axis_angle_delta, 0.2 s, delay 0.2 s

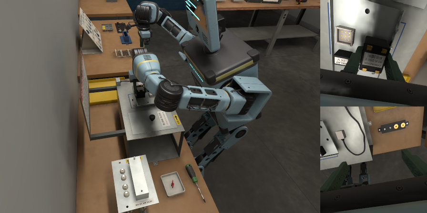R 364 -302 1142, -1 1 -100, 0 -100 -1, 110. L 434 -71 1022, 0 1 -100, 100 -1 0, 44. Base. Camera 618 822 1715, -24 -71 -66, -96 27 6

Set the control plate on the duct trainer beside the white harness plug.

right position: 0.0 0.0 0.0
left position: 0.2 0.1 -2.9; rotation: -0.81 0.58 0.00 0.7; gripper: 3.4
base: 0.0 0.0 0.0
